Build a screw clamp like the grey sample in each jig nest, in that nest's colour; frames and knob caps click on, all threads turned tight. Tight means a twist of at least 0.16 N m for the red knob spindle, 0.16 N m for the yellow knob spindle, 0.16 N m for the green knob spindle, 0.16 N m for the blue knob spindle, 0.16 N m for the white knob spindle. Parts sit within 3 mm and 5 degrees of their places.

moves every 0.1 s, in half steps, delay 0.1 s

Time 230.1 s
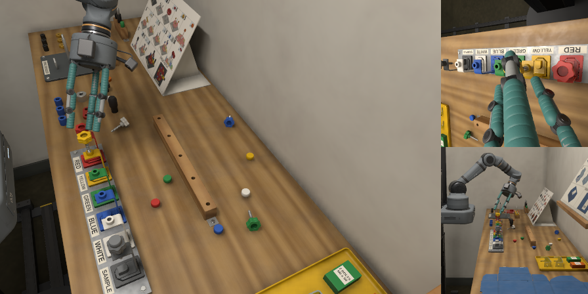C543 R427622394491579439403507524050e396535402

R500494498539414551500
R499494496538412545500
R499494494537408539500
R499494494534406535500
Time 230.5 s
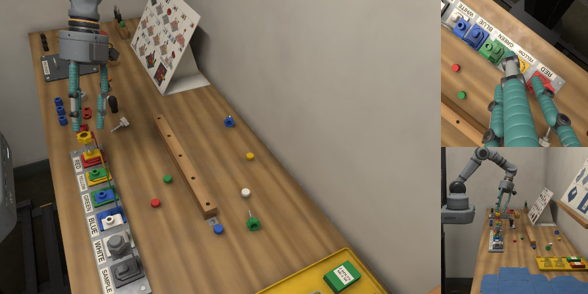C543 R428621394494589456408477467050e391527393

R499494494533404529500
R499496494532402525500
R499496492531400519500
R499496492531400513500
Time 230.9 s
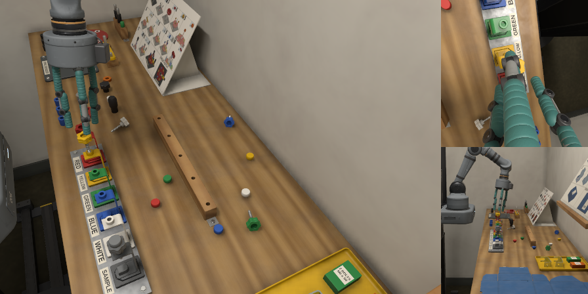C543 R427620392497597477460478411050e384521382

R499496492528408508500
R498498490523420502500
R499504492514450500500
R499508494506478501500
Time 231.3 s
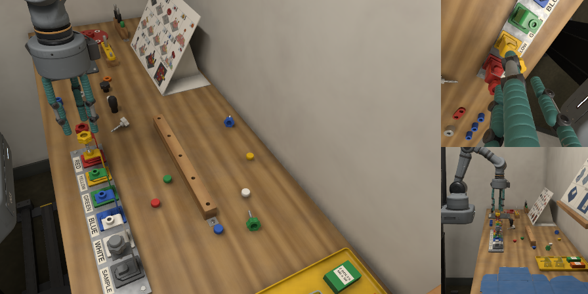C543 R427619390500600497527497404050e378517374

R501508496
R502504498
hold
hold
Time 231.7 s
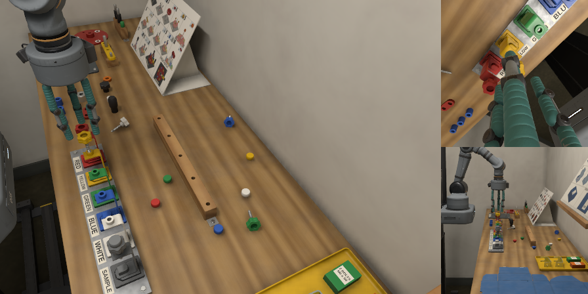C543 R427620389500600500536500407050e378517374

hold
R500506500500464500500
R500514500500426500492
R500524500500412500500
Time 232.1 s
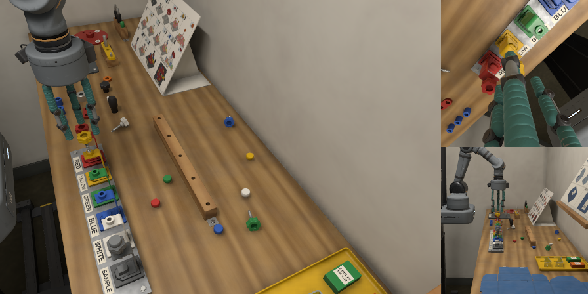C543 R427621389500600500545500411050e378517374

R500526500500412500500
R500518500500412498500
R500510500500416498485
R498504498500446500500
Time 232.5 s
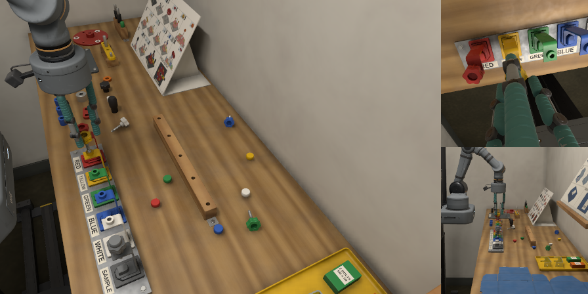C543 R427625389500600500590500457042e380518374

R500500500
hold
hold
R500500500500500500492
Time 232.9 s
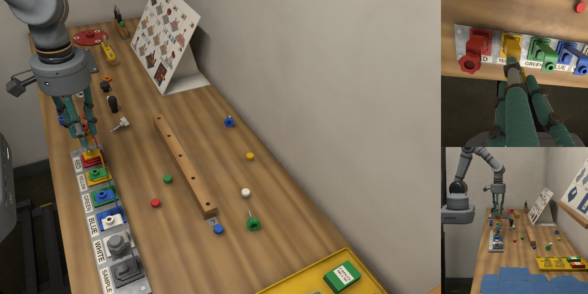C543 R427626389500600500598500480032e381518375

R500500500500506500500
R500500500500540500504
R500500500500578500500
R500500500500602500500
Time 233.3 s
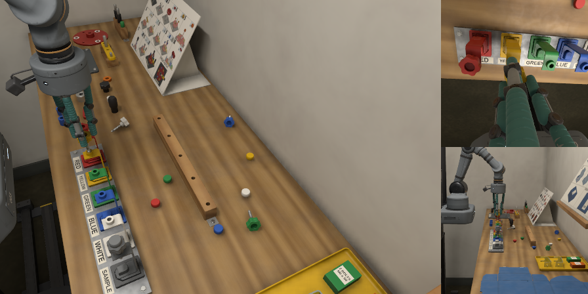C543 R427626389500600500595500468032e381518375

R500500500500612500500
R500500500500616500500
R500500500500616500500
R500500500500616500500
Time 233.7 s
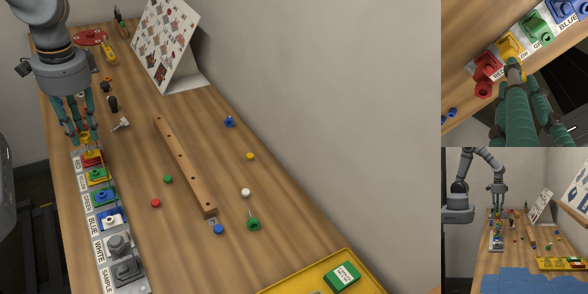C543 R427626389500600500543500410032e381518375

R500500500500616500500
R500500500500614498500
R500500500500614498500
R500500500500616500500
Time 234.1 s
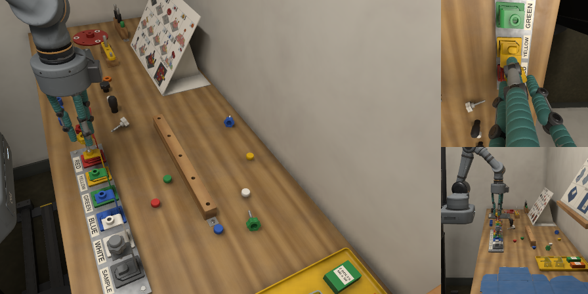C543 R427626390500600500459500409032e381517376

R500500500502616500500
R500500500500616500500
R500500500500614500500
R500500500500616500500
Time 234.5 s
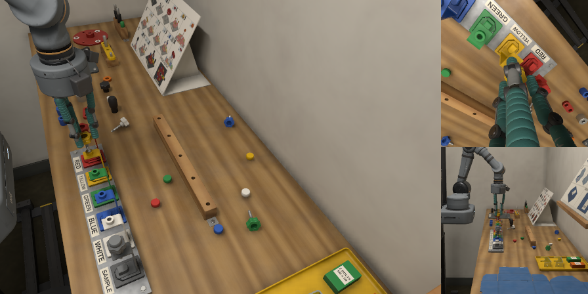C543 R427626389500600500404500472032e382517376

R500500500500616498500e495504497
R500500500500614498500
R498500498500612498500
R500500500500608500500
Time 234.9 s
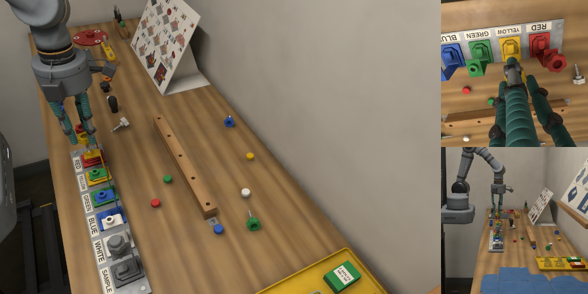C543 R427627389500600500422500563032e381517375

R502500500500596500510
R500500500500560500508
R498500500500524500500
R500500500500506500500
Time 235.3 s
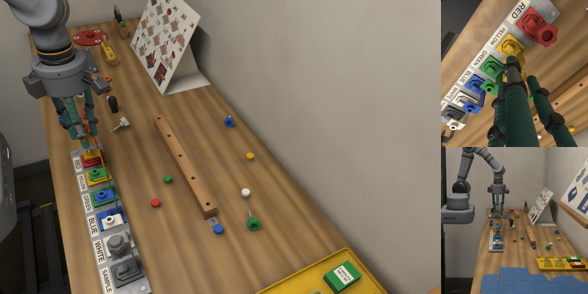C543 R427627389500600500467500594040e382517376

hold
hold
hold
hold
hold
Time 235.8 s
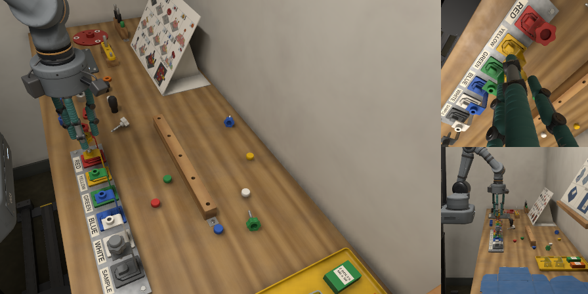C543 R427627389500600500469500595040e382517376

R500500500500458500500
R500500500500414500500
R500500500500392500500
R500500500500384500500
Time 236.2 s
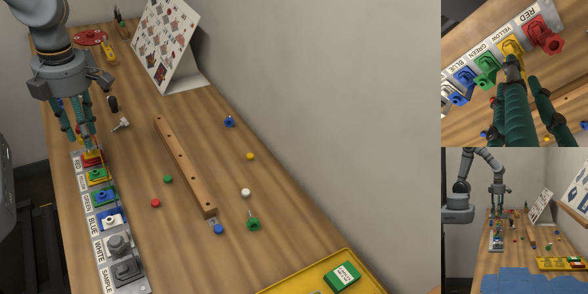C543 R427627389500600500426500568040e382517376

R500500500500380500500
R500500500500380500500e497506496
R500500500500380500500
R498500498500380500500
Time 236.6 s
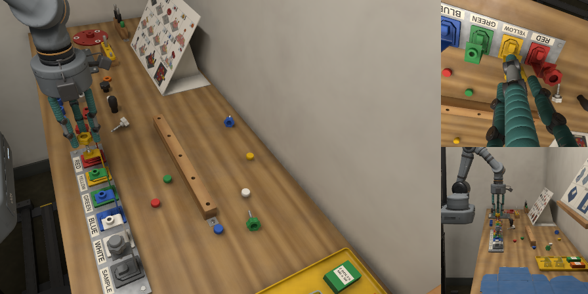C543 R427627390500600500400500496040e381517375

R500500500500380500500
R502500502500380500500
R500500500500380500500
R500500498498380500500
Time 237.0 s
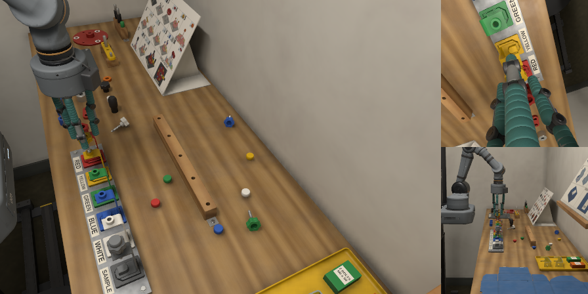C543 R427627390500600500441500419040e381517375

R500500500498380500500
R500500502500380500500
R500500500500382500500e497504494
R500500498500380500500
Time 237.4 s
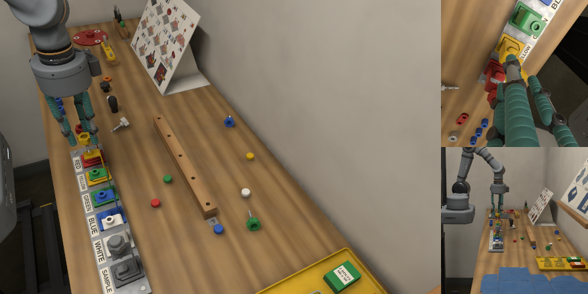C543 R427627390500600500537500407040e381518375

R498500498500380500500
R500500502500380500500
R502500502498380500500
R500500500498380500500
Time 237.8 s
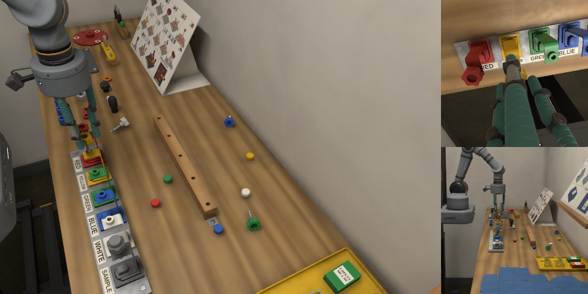C543 R427627390500600500592500460040e381518375

R500500500500388500500
R500500500500400500487
R500500500500440500500
R500500500500478500500
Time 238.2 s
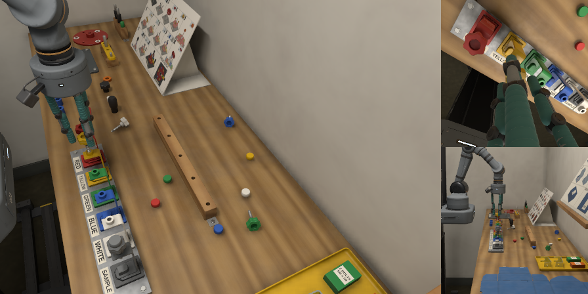C543 R427627389500600500593500536036e381518375

hold
hold
hold
R500500500500508500495
